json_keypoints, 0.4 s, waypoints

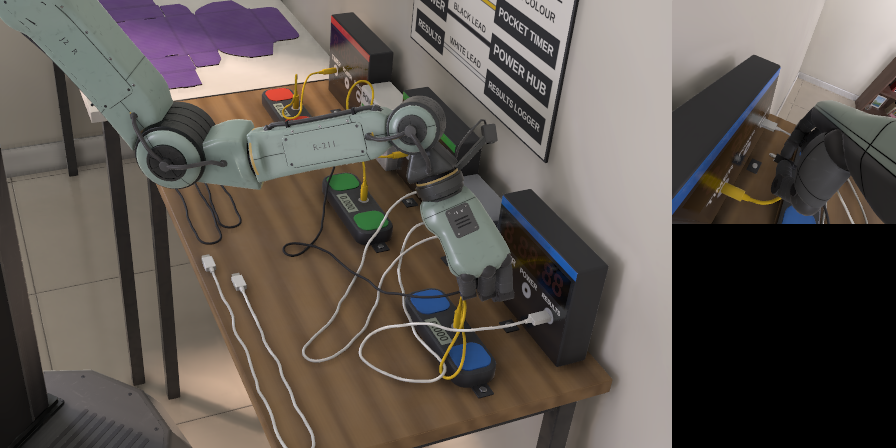R 770 158 861, 13 29 -95, 73 -68 -11, 0, tips 22 43 128, 25 66 131, 8 54 76, -13 52 67. Base. Camera 1005 -902 1702, -34 75 -57, 90 43 4
{"arm": {"points": [754.9, 123.1, 974.5, 762.9, 165.3, 862.0, 777.4, 151.7, 859.7], "thumb": [22.4, 43.2, 128.1], "index": [24.7, 66.0, 131.0], "middle": [8.4, 54.2, 75.9], "ring": [-13.3, 51.6, 67.5]}, "base": [0.0, 0.0, 0.000]}

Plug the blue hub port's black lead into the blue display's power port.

{"arm": {"points": [763.4, 124.7, 949.3, 773.7, 168.4, 837.6, 788.3, 154.2, 835.3], "thumb": [26.4, 70.7, 110.6], "index": [30.7, 39.5, 111.5], "middle": [8.4, 54.0, 76.4], "ring": [-13.3, 51.2, 67.9]}}
